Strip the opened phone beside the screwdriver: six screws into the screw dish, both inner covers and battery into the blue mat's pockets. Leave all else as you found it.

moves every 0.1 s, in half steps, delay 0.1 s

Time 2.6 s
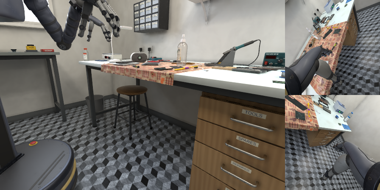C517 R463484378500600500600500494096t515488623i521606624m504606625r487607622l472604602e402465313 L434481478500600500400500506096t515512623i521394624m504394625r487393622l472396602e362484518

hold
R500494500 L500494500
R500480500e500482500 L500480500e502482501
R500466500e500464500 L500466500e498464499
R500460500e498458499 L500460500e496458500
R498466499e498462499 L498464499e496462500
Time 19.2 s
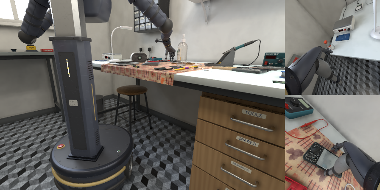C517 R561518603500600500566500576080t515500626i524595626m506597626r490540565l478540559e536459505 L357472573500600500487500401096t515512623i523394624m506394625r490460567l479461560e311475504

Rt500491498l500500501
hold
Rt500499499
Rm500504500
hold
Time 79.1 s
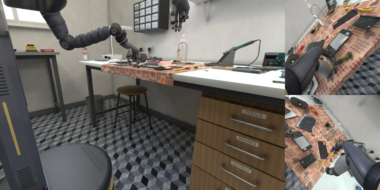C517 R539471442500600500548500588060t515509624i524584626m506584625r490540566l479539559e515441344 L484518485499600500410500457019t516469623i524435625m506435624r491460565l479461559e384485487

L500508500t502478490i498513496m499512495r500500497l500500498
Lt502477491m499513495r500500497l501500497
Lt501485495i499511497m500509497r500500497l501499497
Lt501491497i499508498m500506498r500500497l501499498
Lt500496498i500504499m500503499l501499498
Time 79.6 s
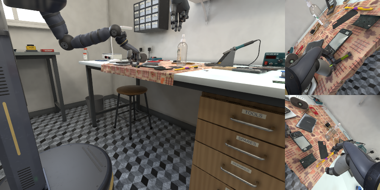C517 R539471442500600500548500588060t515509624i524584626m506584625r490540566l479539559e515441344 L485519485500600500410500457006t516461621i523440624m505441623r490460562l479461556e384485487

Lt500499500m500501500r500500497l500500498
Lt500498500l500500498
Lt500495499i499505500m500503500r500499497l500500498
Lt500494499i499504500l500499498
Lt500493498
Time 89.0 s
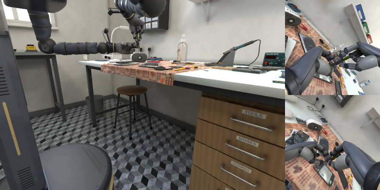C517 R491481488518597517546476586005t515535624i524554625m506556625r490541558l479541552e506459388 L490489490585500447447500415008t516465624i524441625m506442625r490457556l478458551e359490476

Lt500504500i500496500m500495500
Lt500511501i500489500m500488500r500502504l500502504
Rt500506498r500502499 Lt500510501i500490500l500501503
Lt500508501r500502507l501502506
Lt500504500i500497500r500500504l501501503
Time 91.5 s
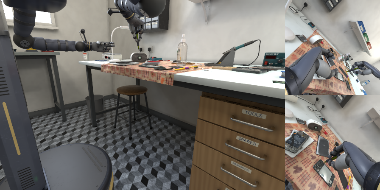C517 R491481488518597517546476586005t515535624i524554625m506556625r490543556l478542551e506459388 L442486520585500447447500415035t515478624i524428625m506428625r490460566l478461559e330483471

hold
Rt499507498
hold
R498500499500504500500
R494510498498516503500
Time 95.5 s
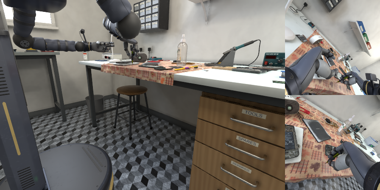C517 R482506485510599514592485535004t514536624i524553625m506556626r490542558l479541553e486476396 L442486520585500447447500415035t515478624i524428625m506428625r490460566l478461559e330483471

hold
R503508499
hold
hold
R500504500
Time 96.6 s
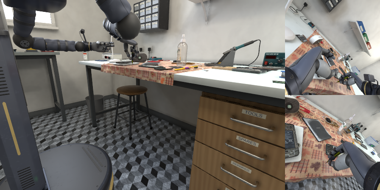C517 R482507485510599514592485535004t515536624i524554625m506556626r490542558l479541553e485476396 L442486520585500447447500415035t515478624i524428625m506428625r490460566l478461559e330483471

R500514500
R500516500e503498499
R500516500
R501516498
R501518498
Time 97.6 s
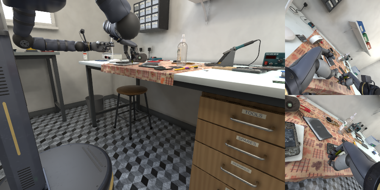C517 R482510485510598514592486535004t516536624i525554626m506555625r490542558l479541553e485476395 L442486519585500447447500415035t515478624i524428625m506428625r490460566l478461559e330483471

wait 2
Rt500502499i499498499m500499499
Rt500501500i500500501m500500501
Rt500499500i500502500m500502500
Rt500497500i500503500m500503500
Rt500496500i500504499m500504500
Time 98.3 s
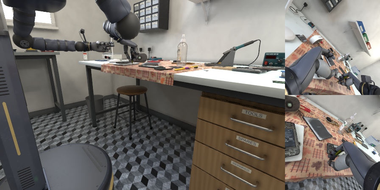C517 R482510485510598514592485535006t516535624i525556627m506555625r490542558l479541553e485476395 L442486519585500447447500415035t515478624i524428625m506428625r490460566l478461559e330483471

hold
Rt500499500i500503500m500503500
Rt500501500i499504500m500503500r500498503l500499502
Ri499503500r500499505l500499504
Rr500500504
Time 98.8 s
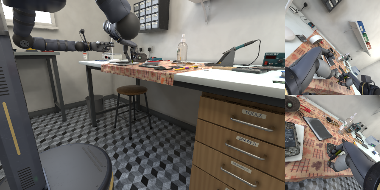C517 R482510485510598514592485535014t515532624i525561626m506560625r490542559l479541553e485476395 L442486519585500447447500415035t515478624i524428625m506428625r490460566l478461559e330483471

Rr500501503l500500503
Rr500500502
Rt500499500i500499500l500500502
R499518497r500499501
R500518493496500502500r500499501
R500516493r500499501l501499501
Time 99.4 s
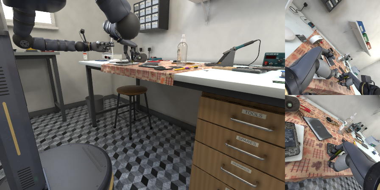C517 R482510485510598514592486535015t515532624i524562626m506562625r490541565l478540559e485476395 L442486519585500447447500415035t515478624i524428625m506428625r490460566l478461559e330483471

Rr500500501
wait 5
Rt500504500i500494500m500495500
hold
Ri500494500m500495500
Rt500504500i499499499m500495500
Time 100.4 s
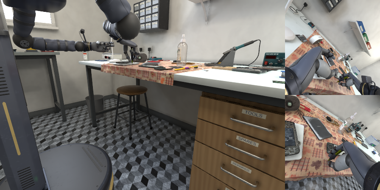C517 R482510485510599514593486535010t515534624i524559626m506558626r490540566l479539560e485476395 L442486519585500447447500415035t515478624i524428625m506428625r490460566l478461559e330483471

Rm500495500
Rt500499500m500494500
Rt500503499i499493499m500498499
Rt500509497i499490498m500497497r500500497l500500498
Rt501514495i498489497m499495496l501500497
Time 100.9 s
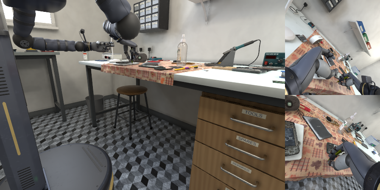C517 R482510485510599514593486535006t515535624i524559626m506554627r490540566l479539560e485476395 L442486519585500447447500415035t515478624i524428625m506428625r490460566l478461559e330483471

Rr500500497
Rt501514495i498490496m499495497r500500497l501500497
Rt501513496i498489496m500496498r500500497
Rr500500497l500500498
Rm501500500r500500497l500500498
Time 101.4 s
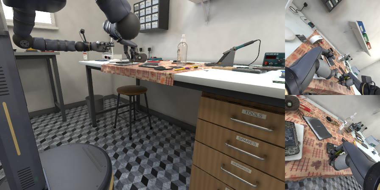C517 R482510485510599514593486535001t515537624i524557626m505550623r490540561l479539556e485476395 L442486519585500447447500415035t515478624i524428625m506428625r490460566l478461559e330483471

hold
R499514497r500501497l500501498
R501510498
R501506498
R501502498r499501499l500501499
R501494498
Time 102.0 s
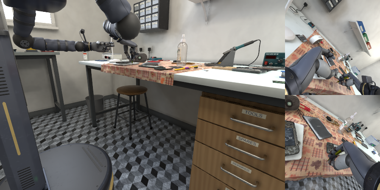C517 R482510484509599513593487535001t515538624i525557626m506551624r491541557l479540552e485476395 L442486520585500447447500415035t515478624i524428625m506428625r490460566l478461559e330483471

R500486500
R500478500t502508497i498490497m500501501r500501499l500501499
R500474500
R500480500r500502499
hold
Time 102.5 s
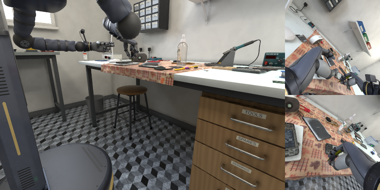C517 R482506484509599513593487535002t515537624i525557626m506552624r490542556l478542551e486476395 L442486520585500447447500415035t515478624i524428625m506428625r490460566l478461559e330483471

R500498500
hold
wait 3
Rt504509497i496490496
R500500500
hold
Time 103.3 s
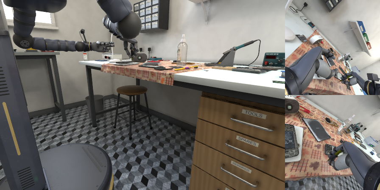C517 R482505484509599513593487535002t515537624i525557626m506552624r490543555l478542551e486475396 L442486520585500447447500415035t515478624i524428625m506428625r490460566l478461559e330483471

hold
hold
hold
R541500488500512500500
R581500478500524500500e525490480
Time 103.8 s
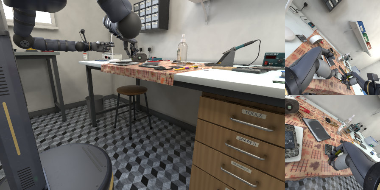C517 R483505484509599513593487534002t515537624i524557626m506552624r490543555l478542551e486475396 L442486520585500447447500415035t515478624i524428625m506428625r490460566l478461559e330483471

R596500474502528501500e528488478
R596500474503528499500e525490480
R594500472501528498500e521490482
R594500472499528497500e519488489
R593500474501528498500e517488492
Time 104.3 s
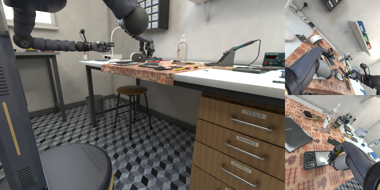C517 R509505477512599511599487508002t515537624i524557626m506552624r490543555l478542551e492473391 L442486520585500447447500415035t515478624i524428625m506428625r490460566l478461559e330483471

R587502475501526498500e516488494
R559510483501518498500 L500500500
R526518493501510498500
R507512497
hold
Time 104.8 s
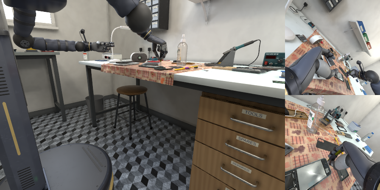C517 R525508472515598509599486491002t515537624i524557626m506552624r490543555l478542551e495471389 L442486520585500447447500415035t515478624i524428625m506428625r490460566l478461559e330483471

R500500500
hold
hold
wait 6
R500500500500486500500
R501500498500470500500
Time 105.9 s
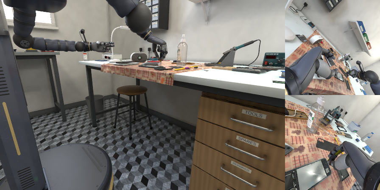C517 R525507472515598509599485493002t515537624i524557626m506552624r490543555l478542551e495471389 L442486520585500447447500415035t515478624i524428625m506428625r490460566l478461559e330483471

R502500497499466502500
R501500498500466500500
R500500500500466500500
R500500500500468500500
R500498500500480500500
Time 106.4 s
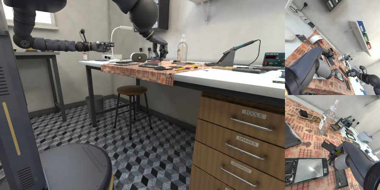C517 R525508472512598513596486524002t515537624i524557626m506552624r490543555l478542551e499469379 L442486520585500447447500415035t515478624i524428625m506428625r490460566l478461559e330483471

hold
hold
R500500500
hold
hold
hold
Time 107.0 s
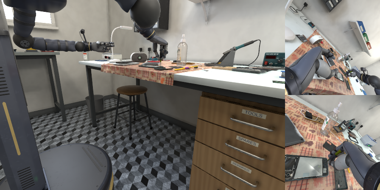C517 R525508472511598514594485530002t515537624i524557626m506552624r490543555l478542551e501469377 L442486520585500447447500415035t515478624i524428625m506428625r490460566l478461559e330483471

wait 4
R499500497e507496497
R498502496
R498502496t504510497i498488496m500502501
R497504498
hold
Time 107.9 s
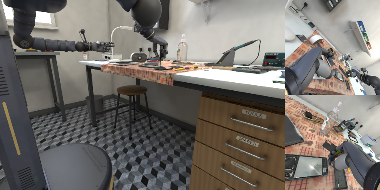C517 R525508471511598514594485530002t515537624i524557626m506552624r490543555l478542551e501468376 L442486520585500447447500415035t515478624i524428625m506428625r490460566l478461559e330483471

Rm500501501
Rt504511496i496489495
hold
Ri496488495
hold
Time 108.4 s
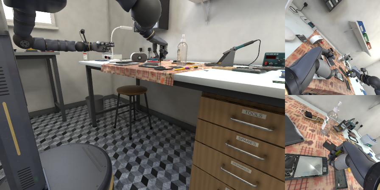C517 R525508471511598514594485530002t515538624i524557626m506552625r490543555l478542551e501469376 L442486520585500447447500415035t515478624i524428625m506428625r490460566l478461559e330483471

Rt504511496
Rt504512496
R501500498i497487495m501500500
hold
R501502498t504513496
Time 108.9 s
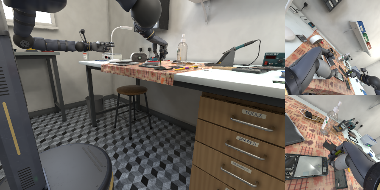C517 R525508471511598514594485530002t515538624i524557626m506552625r490543555l478542551e501469376 L442486520585500447447500415035t515478624i524428625m506428625r490460566l478461559e330483471

hold
Rm499500500
Rt503511496i498488495
Rt503510497i498489496m500501500
Rt503511496i497487495
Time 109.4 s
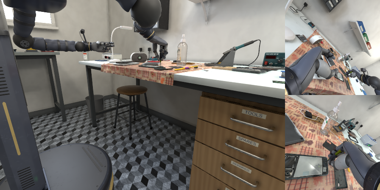C517 R525508471511598514594485530002t516538624i525557626m506552625r490543555l478542551e501469376 L442486520585500447447500415035t515478624i524428625m506428625r490460566l478461559e330483471

Rt504513495m500499500
hold
Ri497486495
R503500499
hold
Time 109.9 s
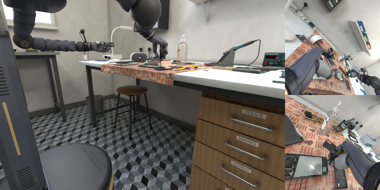C517 R525508471511598514594485530002t516538624i525557626m506552625r490543555l478542551e501469376 L442486520585500447447500415035t515478624i524428625m506428625r490460566l478461559e330483471

hold
hold
R499502502
hold
hold
hold
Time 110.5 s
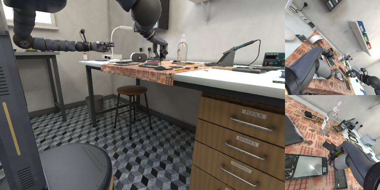C517 R525508471511598514594485530001t515538624i525556626m506552625r490543555l478542551e501468376 L442486520585500447447500415035t515478624i524428625m506428625r490460566l478461559e330483471

hold
hold
R500500500
hold
hold
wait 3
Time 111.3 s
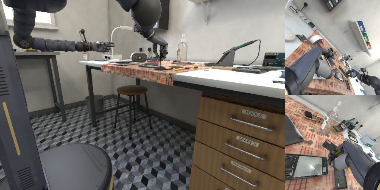C517 R525508471511598514594485530001t515538624i525557626m506552625r490543555l478542551e501468376 L442486520585500447447500415035t515478624i524428625m506428625r490460566l478461559e330483471

R500502500
hold
hold
hold
hold
R499502502
hold
hold
R500502500
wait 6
R498502499
hold
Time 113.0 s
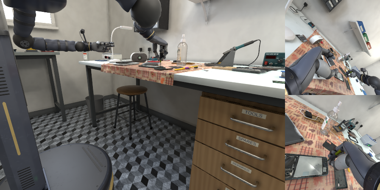C517 R525508471511598514594485530001t515538624i525557626m506552625r490543555l478542551e501469376 L442486520585500447447500415035t515478624i524428625m506428625r490460566l478461559e330483471

hold
Rt505513496i495486494
hold
hold
Rt505513495i497486495m500501500
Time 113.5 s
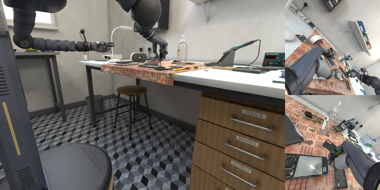C517 R525508471511598514594485530002t516538624i524557626m506552625r490543555l478542551e501469376 L442486520585500447447500415035t515478624i524428625m506428625r490460566l478461559e330483471

hold
hold
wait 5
Rt504512495
hold
hold
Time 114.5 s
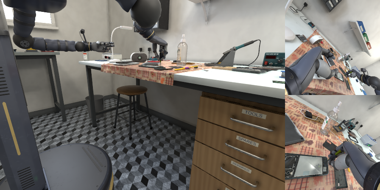C517 R525508471511598514594485530002t516538624i524558627m506552625r490543555l478542551e501469376 L442486520585500447447500415035t515478624i524428625m506428625r490460566l478461559e330483471

hold
hold
R501502498t503512496
hold
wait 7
R503504499
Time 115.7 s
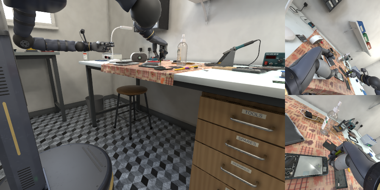C517 R525508471511598514594485530002t516538623i523558627m506552625r490543555l478542551e501469376 L442486520585500447447500415035t515478624i524428625m506428625r490460566l478461559e330483471

hold
hold
hold
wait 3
R500502500t502512496
hold
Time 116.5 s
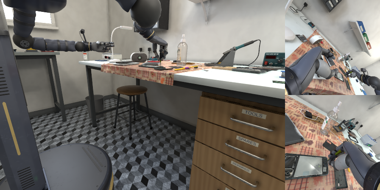C517 R525508471511598514594485530002t516538623i523557627m506552625r490543555l478542551e501469376 L442486520585500447447500415035t515478624i524428625m506428625r490460566l478461559e330483471

hold
hold
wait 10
R502504501
hold
hold
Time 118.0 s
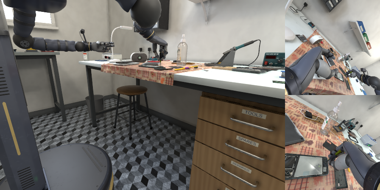C517 R525508471511598514594485530002t515538623i523557627m506552625r490543555l478542551e501469376 L442486520585500447447500415035t515478624i524428625m506428625r490460566l478461559e330483471

hold
hold
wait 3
R500514500
R500522500
R501522498
